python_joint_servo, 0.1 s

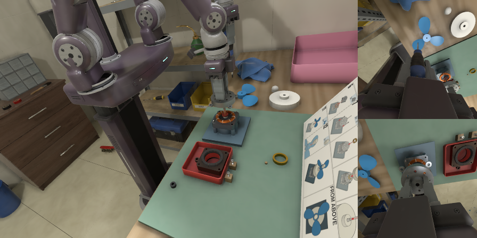R joints -26 21 34 95 1 29 27, 396 -20 174, 0 1 -100, -2 -100 -1, 28. L joints 11 -5 40 108 0 37 40, 352 243 256, 0 0 -100, 77 -63 0, 29. Torso joints 804. Base. Camera 584 -545 497, -49 66 -57, 87 43 -24
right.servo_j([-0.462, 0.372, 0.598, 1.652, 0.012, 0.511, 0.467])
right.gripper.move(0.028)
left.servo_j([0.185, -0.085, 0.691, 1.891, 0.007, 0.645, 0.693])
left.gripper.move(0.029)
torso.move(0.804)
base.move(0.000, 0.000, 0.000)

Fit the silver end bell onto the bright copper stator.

right.servo_j([-0.461, 0.400, 0.612, 1.640, 0.013, 0.481, 0.465])
right.gripper.move(0.000)
left.servo_j([0.185, -0.085, 0.691, 1.890, 0.007, 0.646, 0.693])
left.gripper.move(0.000)
